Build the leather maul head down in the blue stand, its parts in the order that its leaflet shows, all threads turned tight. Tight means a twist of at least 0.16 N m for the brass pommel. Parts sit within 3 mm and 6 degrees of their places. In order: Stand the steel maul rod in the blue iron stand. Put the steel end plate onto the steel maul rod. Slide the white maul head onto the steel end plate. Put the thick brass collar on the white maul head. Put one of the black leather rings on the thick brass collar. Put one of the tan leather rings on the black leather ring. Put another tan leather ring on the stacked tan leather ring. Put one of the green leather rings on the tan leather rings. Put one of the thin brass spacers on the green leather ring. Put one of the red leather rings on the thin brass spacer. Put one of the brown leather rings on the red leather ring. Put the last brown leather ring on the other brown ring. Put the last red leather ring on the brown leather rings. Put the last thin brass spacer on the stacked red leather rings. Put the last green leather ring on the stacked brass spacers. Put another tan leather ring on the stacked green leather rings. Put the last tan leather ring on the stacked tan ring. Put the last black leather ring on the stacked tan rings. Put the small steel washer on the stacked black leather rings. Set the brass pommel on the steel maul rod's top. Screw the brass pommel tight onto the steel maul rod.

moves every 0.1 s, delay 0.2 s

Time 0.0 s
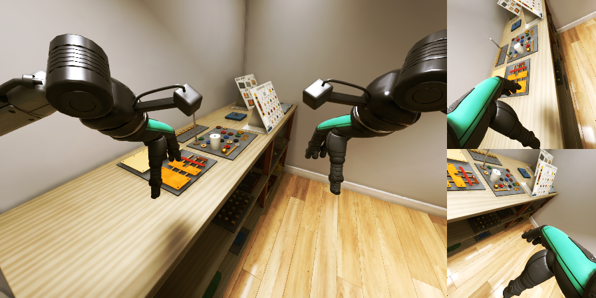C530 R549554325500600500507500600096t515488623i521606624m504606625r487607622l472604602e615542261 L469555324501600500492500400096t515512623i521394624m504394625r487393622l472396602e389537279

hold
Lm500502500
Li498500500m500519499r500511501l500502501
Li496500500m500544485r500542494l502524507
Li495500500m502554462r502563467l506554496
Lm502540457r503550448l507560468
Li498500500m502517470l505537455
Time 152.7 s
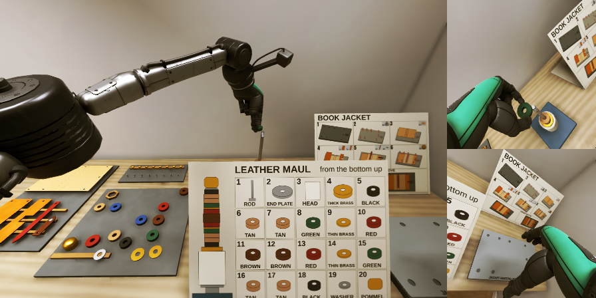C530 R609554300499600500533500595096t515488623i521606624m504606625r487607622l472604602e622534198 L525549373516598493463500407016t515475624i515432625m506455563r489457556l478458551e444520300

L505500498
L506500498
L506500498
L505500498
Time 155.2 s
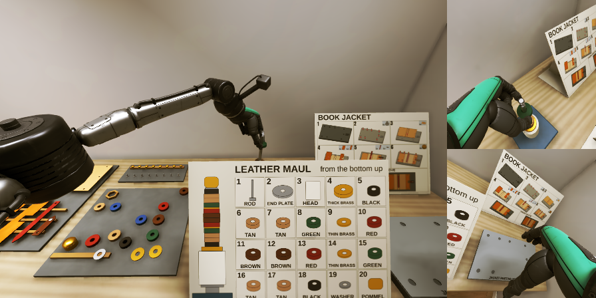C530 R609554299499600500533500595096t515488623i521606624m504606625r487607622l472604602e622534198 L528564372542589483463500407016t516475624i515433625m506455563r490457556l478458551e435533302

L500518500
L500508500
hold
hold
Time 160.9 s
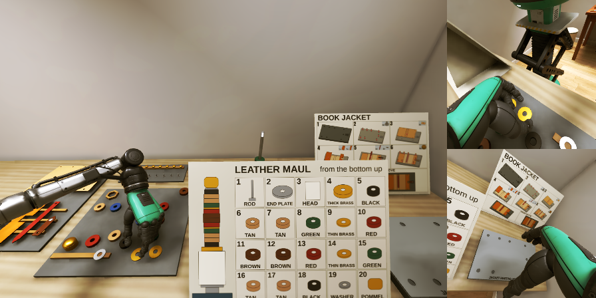C530 R609554300499600500533500595096t515488623i521606624m504606625r487607622l472604602e622534198 L442607317475588460415499552024t515480624i515426626m506457574r490459566l478461559e393557282

L500505500
L500505500
L500504500
L500503500
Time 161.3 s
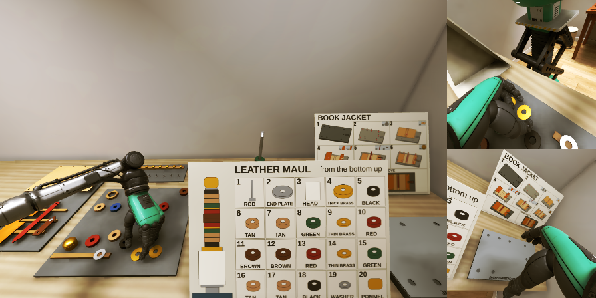C530 R609554300499600500533500595096t515488623i521606624m504606625r487607622l472604602e622534198 L442610317475588460415499552024t515480624i515426626m506457574r490459566l478461559e393558281

L500503500
L500503500
L500503499
L500503499
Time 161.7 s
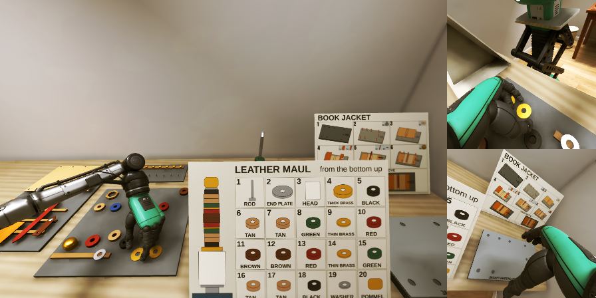C530 R609554300499600500533500595096t515488623i521606624m504606625r487607622l472604602e622534198 L442611317475588460415499552024t515480624i515426626m506457574r490459566l478461559e394559282

L500500500
Li500499500
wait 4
Lt500496500i500504500
Lt500495500i500505500
Li500506500
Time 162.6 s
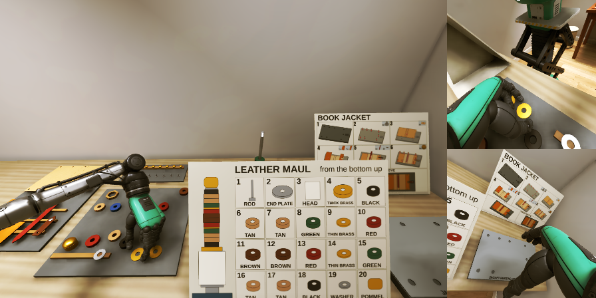C530 R609554300499600500533500595096t515488623i521606624m504606625r487607622l472604602e622534198 L442611317475588460415499552023t515480624i515426626m506456574r490459566l478461559e394559282

Lt500496500i500506500
Lt500496500i500506500
Li500506500
Lt499496500i500506500
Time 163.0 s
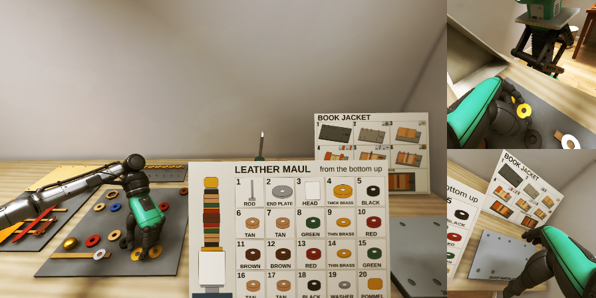C530 R609554300499600500533500595096t515488623i521606624m504606625r487607622l472604602e622534198 L442611317475588460415499552015t515475624i515432626m506456574r490459566l478461559e394559282

Lt499496500i500507500
Lt500496500i501507499
Lt500496500i501508499
Lt500499500i500503499
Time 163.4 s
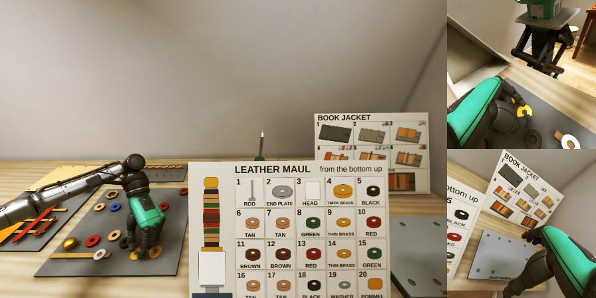C530 R609554300499600500533500595096t515488623i521606624m504606625r487607622l472604602e622534198 L442611317475588460415499552007t515470624i516440626m506456574r490459566l478461559e394559282

Lt500494499i501507498m500500499
Lt501490497i502511496m500500497r500500497l501499498
Lt501488496i502513495
Li502512496m500500497r500500497l501499497
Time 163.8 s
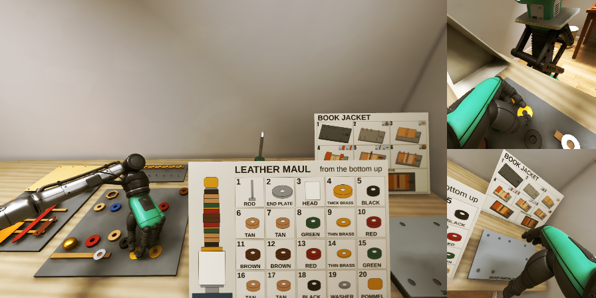C530 R609554300499600500533500595096t515488623i521606624m504606625r487607622l472604602e622534198 L442611317475588460415499552007t515470625i516441626m506456573r490459566l478461559e394559282

L499499499t500492498i501508498m500500497r500500497
L499498499t500494498i501506498m500500497l500500498
L500498500m500500497r500500497l500500498
L500496500r500499498l500499498
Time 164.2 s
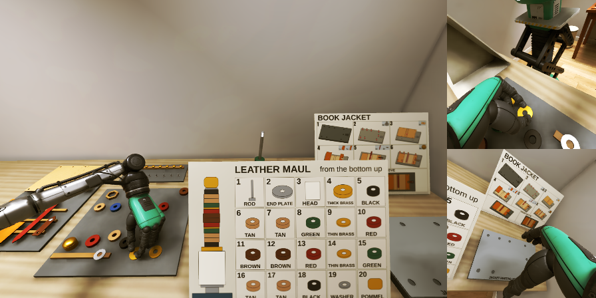C530 R609554300499600500533500595096t515488623i521606624m504606625r487607622l472604602e622534198 L442611317475588460415499552007t515471624i516442626m507456569r490459561l479460556e394559281

L500491500
L500485500500498500500
L500478501500493500500
L500473501500489500500
